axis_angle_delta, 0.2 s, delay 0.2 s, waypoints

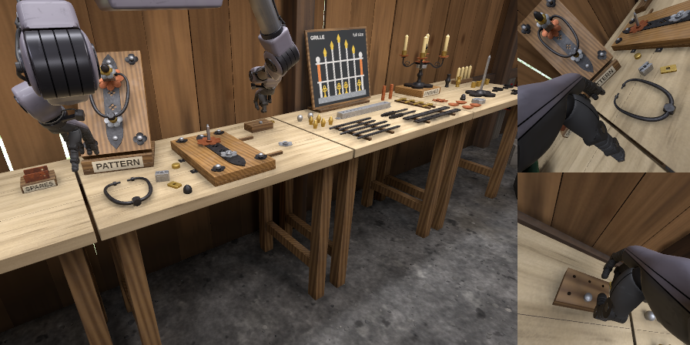R 483 -562 908, 6 0 -100, 96 -26 6, 15, tips 15 25 108, 23 67 110, 5 44 75, -11 40 66, -27 37 60. L 160 220 974, 0 0 -100, -88 48 0, 96, tips 15 12 123, 26 -105 124, 5 -106 125, -16 -106 122, -40 -102 103. Base. Camera -822 250 1323, 77 -47 -43, -53 -85 -3

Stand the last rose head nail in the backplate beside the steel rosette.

right position: -0.1 0.2 -4.9; rotation: -0.06 0.34 0.94 0.4; gripper: 1.5; thumb: 0.0 0.0 0.0; index: -0.1 -0.1 0.0; middle: 0.0 0.0 0.0; ring: 0.0 0.0 0.0; little: 0.0 0.0 0.0
left position: 0.0 0.0 0.1; rotation: 0.11 0.10 0.99 0.5
base: 0.0 0.0 0.0
